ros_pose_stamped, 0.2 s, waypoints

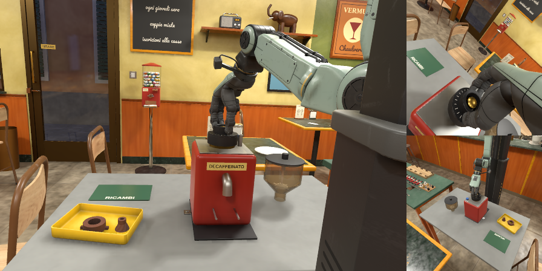R 470 247 281, 0 0 -100, 89 45 0, 49, tips 20 22 149, 32 90 150, 8 90 150, -14 51 68. Camera -325 216 418, 97 11 -21, 12 -99 5
pose: {position: {x: 0.4705, y: 0.2473, z: 0.2808}, orientation: {x: -0.525, y: -0.851, z: -0.001, w: 0.002}}
gripper: {position: 0.0491}
thumb: {thumb_x: 0.0196, thumb_y: 0.0218, thumb_z: 0.1489}
index: {index_x: 0.0319, index_y: 0.0897, index_z: 0.1503}
middle: {middle_x: 0.0083, middle_y: 0.0903, middle_z: 0.1498}
ring: {ring_x: -0.0136, ring_y: 0.0508, ring_z: 0.0680}

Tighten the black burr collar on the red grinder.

pose: {position: {x: 0.4704, y: 0.2465, z: 0.2813}, orientation: {x: -0.635, y: -0.773, z: -0.001, w: 0.001}}
gripper: {position: 0.0341}
thumb: {thumb_x: 0.0216, thumb_y: 0.0451, thumb_z: 0.1440}
index: {index_x: 0.0300, index_y: 0.0768, index_z: 0.1481}
middle: {middle_x: 0.0080, middle_y: 0.0781, middle_z: 0.1467}
ring: {ring_x: -0.0136, ring_y: 0.0512, ring_z: 0.0672}
